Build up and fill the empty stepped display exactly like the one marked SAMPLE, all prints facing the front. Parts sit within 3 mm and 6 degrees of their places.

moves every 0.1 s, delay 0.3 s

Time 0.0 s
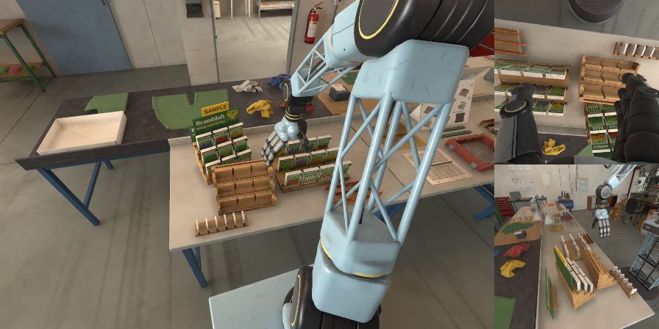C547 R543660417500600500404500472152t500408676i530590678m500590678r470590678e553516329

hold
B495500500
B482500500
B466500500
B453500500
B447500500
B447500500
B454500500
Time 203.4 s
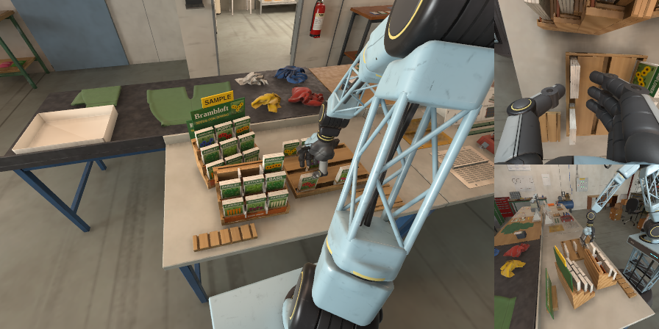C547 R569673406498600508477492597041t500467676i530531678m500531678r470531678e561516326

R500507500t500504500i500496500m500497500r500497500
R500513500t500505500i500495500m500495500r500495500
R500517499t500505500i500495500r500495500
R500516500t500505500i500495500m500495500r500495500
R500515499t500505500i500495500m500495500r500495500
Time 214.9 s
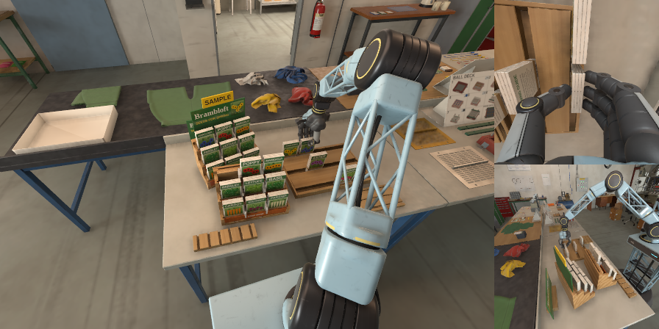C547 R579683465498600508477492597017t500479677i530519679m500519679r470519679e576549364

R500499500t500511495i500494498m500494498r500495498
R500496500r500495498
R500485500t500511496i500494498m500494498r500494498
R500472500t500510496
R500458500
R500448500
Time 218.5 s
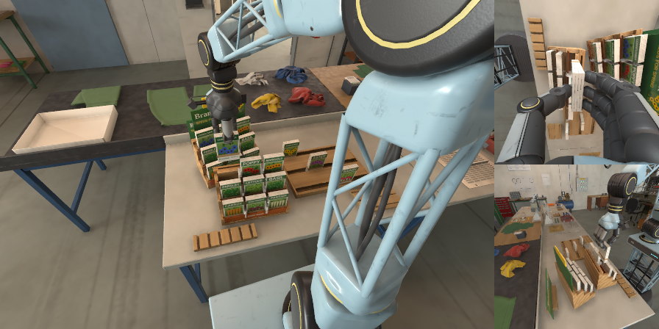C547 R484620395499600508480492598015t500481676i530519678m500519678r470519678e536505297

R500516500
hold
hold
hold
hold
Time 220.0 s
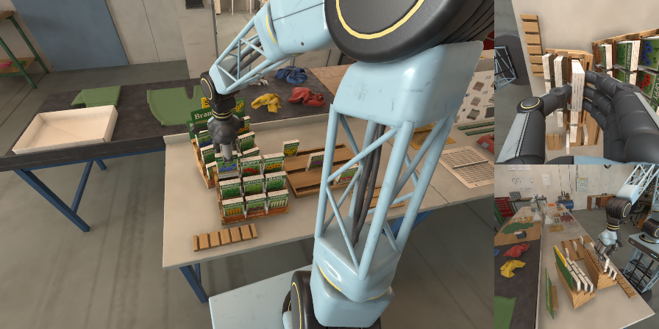C547 R483641394499600507480493598015t500481676i530519678m500519678r470519678e536508310

R500513500
R500508499
R500504499
hold
hold
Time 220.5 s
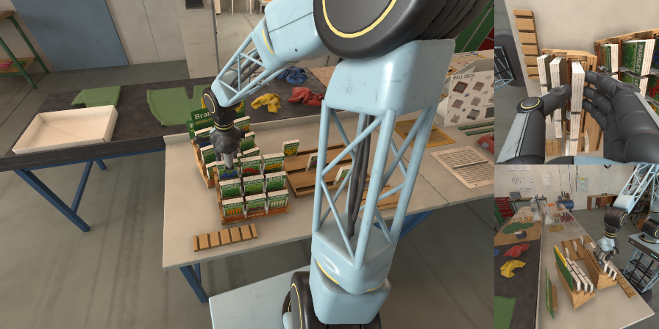C547 R483651394499600507480493598015t500481676i530519678m500519678r470519678e536510315

Rt500505499i500497499m500497499r500497499
Rt500500501i500499500m500500501r500500501
Rt500499500i500501500m500501500r500501500
hold
Rt500499499i500501500m500501499r500501499
Ri500501500m500501500r500501500
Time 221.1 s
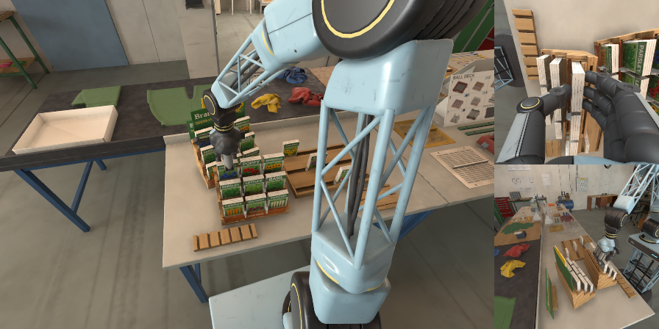C547 R483651394498600508480492598017t500480676i530520678m500520679r470520679e535510315

Rt500495500i500505500m500505500r500505500
Rt500490500i500508500m500508500r500508500
Rt500489500i500510500m500510500r500510500
Ri500506500m500506500r500506500
hold
hold
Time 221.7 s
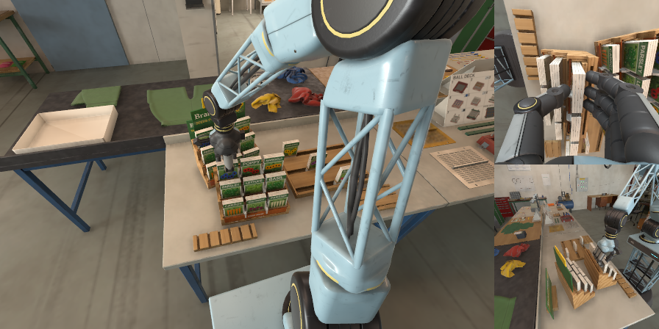C547 R483651394499600507480492598030t500473676i530526678m500527678r470527678e535510315

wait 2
R500499500
R500495500e501495501
R500489500e501490501
R500484500e501483501
R500480500e500480500
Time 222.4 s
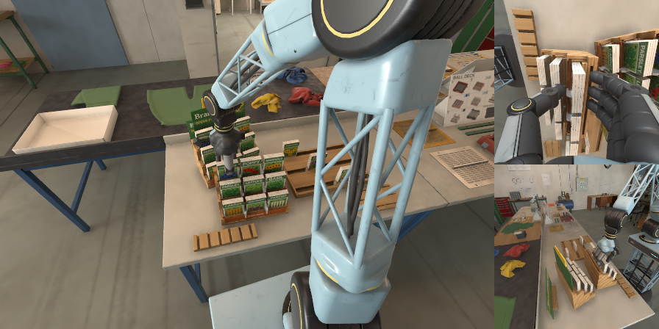C547 R483651394499600507480492598041t500467676i530531679m500531678r470531678e536509315

R500475500e500477498
R500472500e500476496
R500474500e500477498
R500477500e500478500
R501479500e500478501
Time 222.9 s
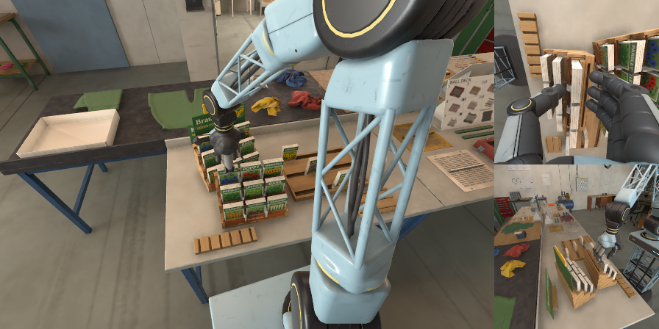C547 R483650394498600508480492598041t500467676i530531679m500531678r470531678e536508314

R501478500e500478500
R500477499e500478500
R500479500e500478501
R500479500e500478501
R500478500e500478500
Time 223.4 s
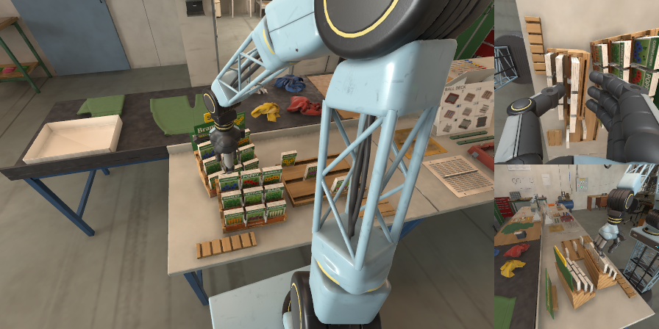C547 R483650394498600507480492598041t500467676i530531679m500531678r470531678e536508314

R500477500e500478499
R500479500e500478501
R500478500e500478501
R500479500e500478501
R500478500e500478500
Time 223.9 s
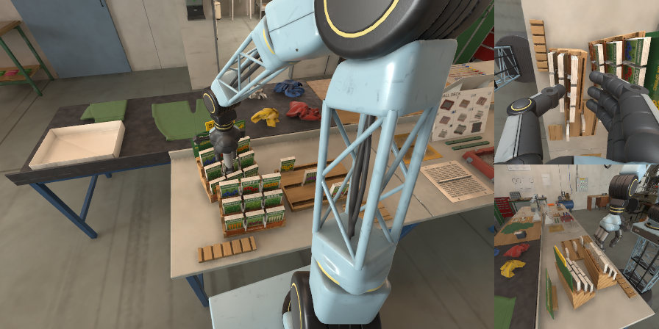C547 R483649394499600508480492598041t500467676i530531679m500531678r470531678e536508314

R500478500e500478500
R500477500e500478499
R501478500e500478500
R501482500e500479502
R500487500e500481505
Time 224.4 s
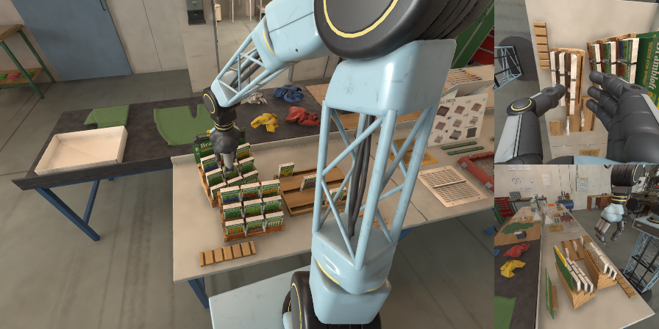C547 R483650394499600507480492598041t500467676i530531679m500531678r470531678e536508314

R500493500e500488504
Re500496501
hold
hold
hold
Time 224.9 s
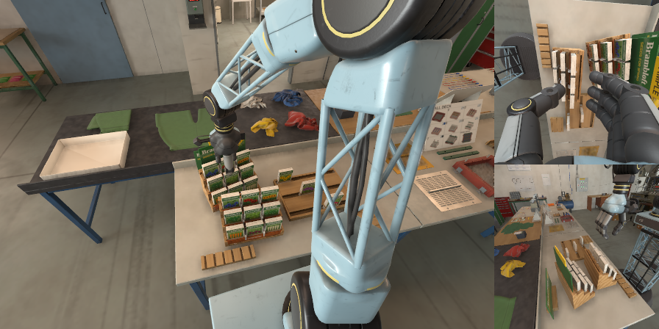C547 R483652394499600507480493598041t500467676i530531679m500531678r470531678e536510316

R500499500
R499496504t500503500i500496500m500496500r500496500
R496489512t500507500i500492500m500493500r500493500
R492487525t500510500i500489500m500490500r500490500
R488493540t500510500i500494500m500494500r500494500
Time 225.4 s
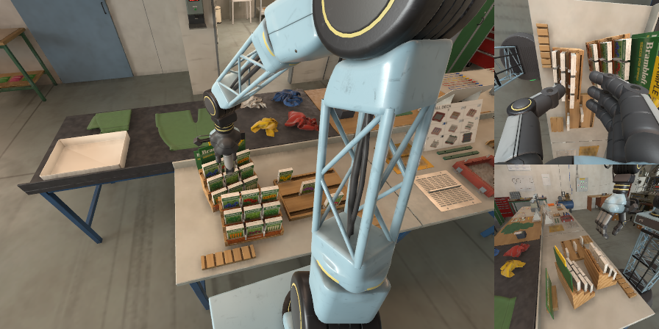C547 R483651394499600507480492598040t500467676i530530679m500530678r470530678e536510316

R485502551500499500500t500505500i500494500m500494500r500494500
R484507555t500501500i500498500m500499500r500499500
R484508555t500503499i500496499m500497499r500497499
R484508554t500501500i500499500m500498500r500498500
R483509554501500501500t500502500i500498500m500499500r500499500
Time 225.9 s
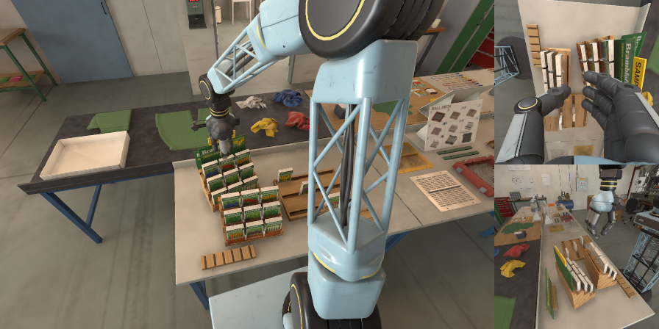C547 R477649414499600507479493598020t500477676i530519679m500520678r470520678e534517330

R483510554t500504498i500497499m500497499r500498499
R484509554t500501500i500500499m500499500r500499500
R483508554i500501500e489534538
R483509555502500500500e488537538
R484509555
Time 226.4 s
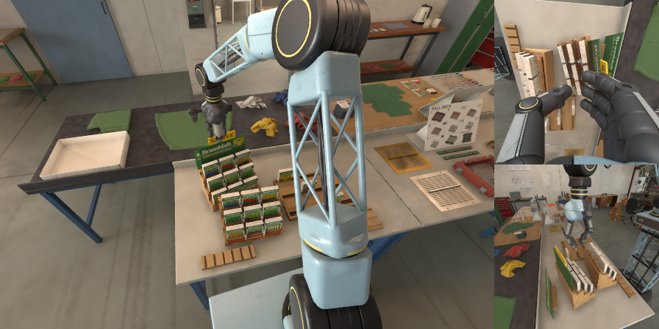C547 R468653442498600506479493598014t500480675i530516678m500518678r470518678e528532353

R483510554
R484512553
R485519550
R487530544502499501500
R489541533
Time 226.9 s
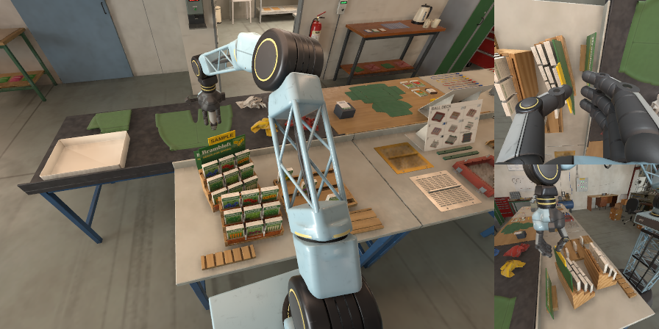C547 R460658470498600507479493598015t500480676i530518678m500518678r470518678e520554372

R494550520
R497554510
R499556503
R499556500501500500500e499526510
R500556499
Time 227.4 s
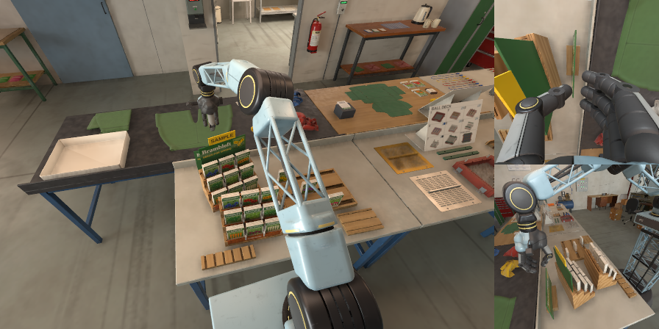C547 R456680485498600507478492597015t500480676i530518678m500518678r470518678e512578384

R501550499
R500538499
R500524499
R500511500
hold
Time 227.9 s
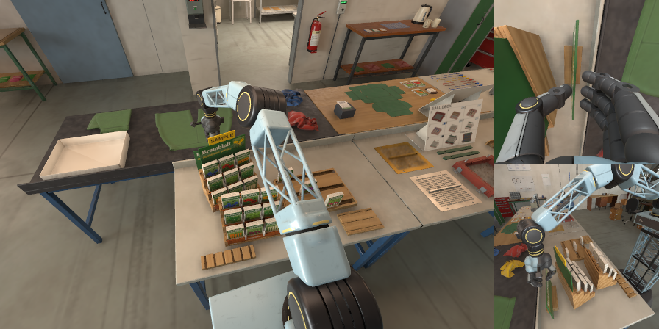C547 R456705485498600508478492597015t500480676i530518678m500518678r470518678e511591388

R500500500
hold
R501503500
R502509500
R502515500500501500500
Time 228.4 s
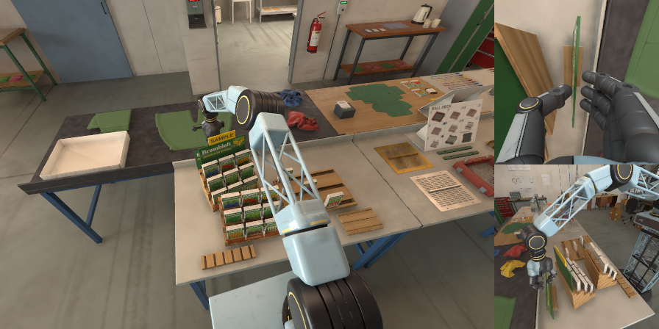C547 R456708485498600508478492597015t500480676i530518678m500518678r470518678e510592389

R501517500
R500516500
R500515500
R500513500
R500508500
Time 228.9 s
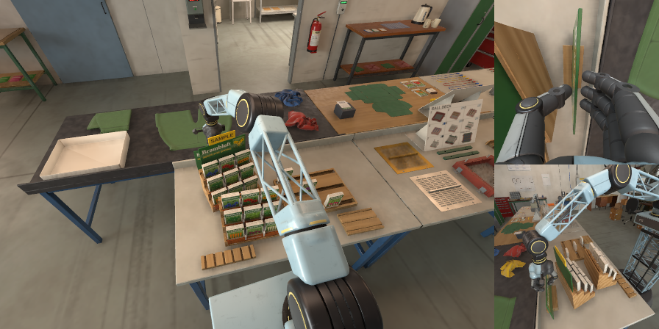C547 R456714485498600508479492597015t500480676i530518678m500518678r470518678e510595389

hold
hold
hold
Rt500502500i500497500m500497500r500497500
Rt500504500i500495500m500495500r500495500
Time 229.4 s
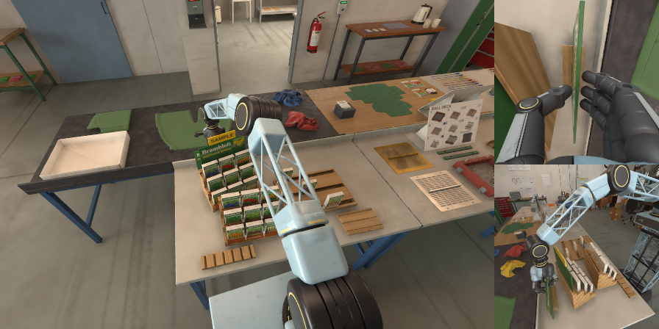C547 R456719485498600508479491597015t500480676i530518678m500518678r470518678e509598390

Rt500504500i500495500m500495500r500495500
Rt500504500i500495500m500495500r500495500
Rt500504500i500495500m500495500r500495500
Rt500504500i500495500m500495500r500495500
Rt500499500i500498500m500498500r500498500
Rt500507497i500497498m500497498r500497498
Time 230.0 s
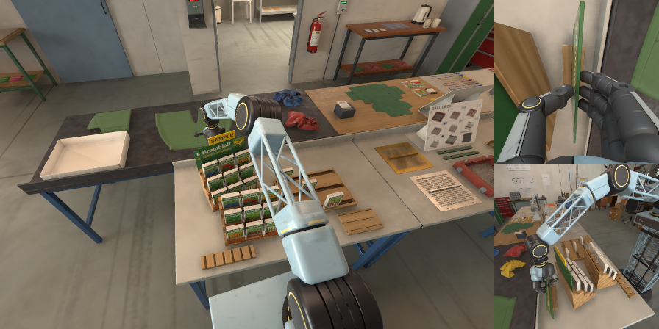C547 R456719485498600508479491597004t500484676i530511678m500511678r470512678e509598390

Rt500515493i500493496m500493496r500493496
Rt500522489i500490495m500490495r500490495
Rt500520490
Ri500490496m500490496r500490496
R500493500
R500479500
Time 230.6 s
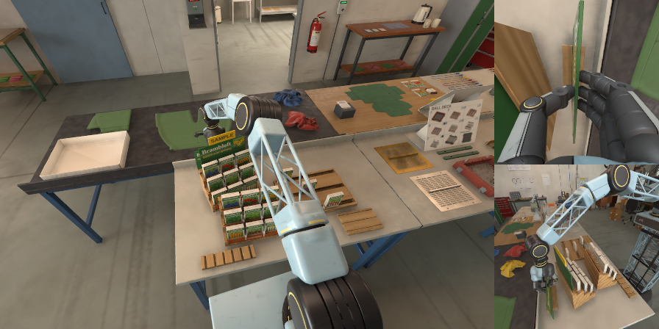C547 R456719485498600508479491597000t500487675i530509677m500509677r470509677e509598390

R500463500
R501450499
R500443500
R500441500e507470491
R500441500e507473491
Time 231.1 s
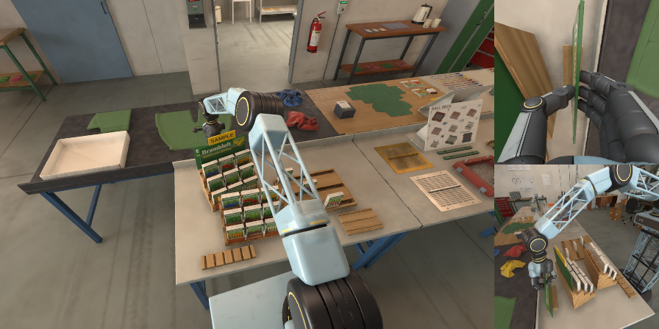C547 R456706485498600509479491597000t500487675i530509677m500509677r470509677e510590388

R501441500e505475491
R499441500
R499440500
R500441500
R500441501
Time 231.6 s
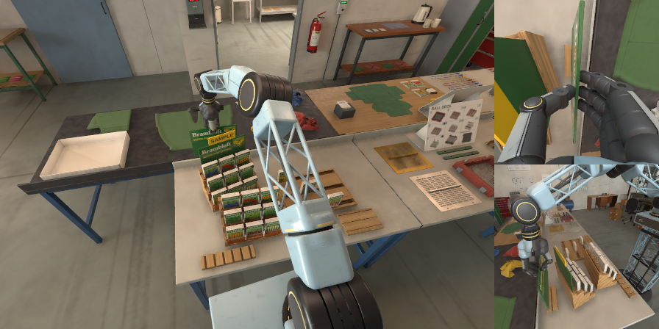C547 R456676485498600509479491597000t500487675i530509677m500509677r470509677e513575383

R500441500
R499441500
R500441500
R501442500
R502442498
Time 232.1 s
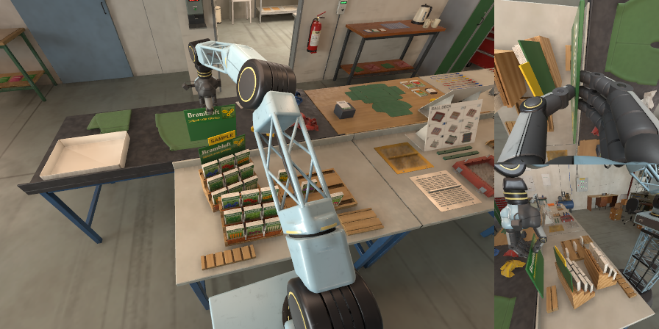C547 R456646485498600509479491597000t500487675i530509677m500509678r470509677e512566378

R505443492
R510453484e511476487
R516472475500500499500
R519488470
R520498466
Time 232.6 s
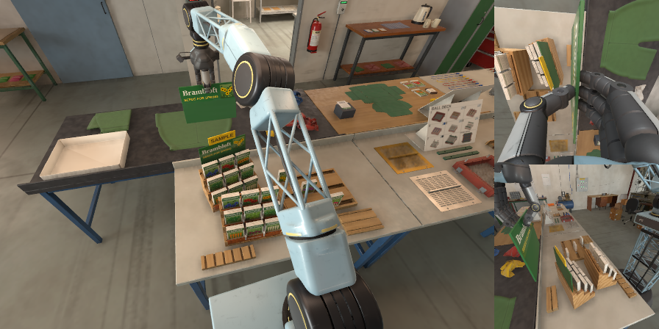C547 R458617482498600509479491597000t500487675i530509677m500509678r470509677e512559373

R521505462500501499500
R524510459
R528513456
R529514453499500499500
R529515451
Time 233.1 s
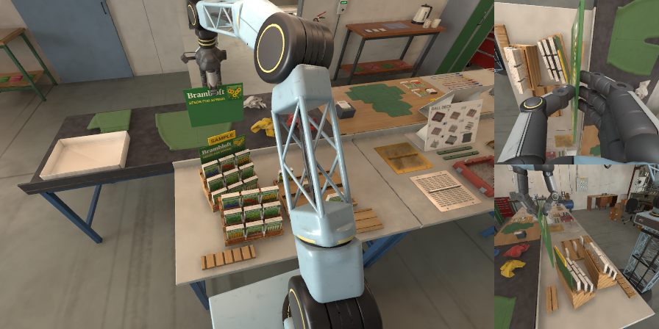C547 R468617464499600510480490597000t500487675i530509677m500509678r470509678e525537357

R529515451e520471462
R530515451499500499500e518474462
R530515451e514477462
R529516452500500499500e511479462
R527517453500501499500
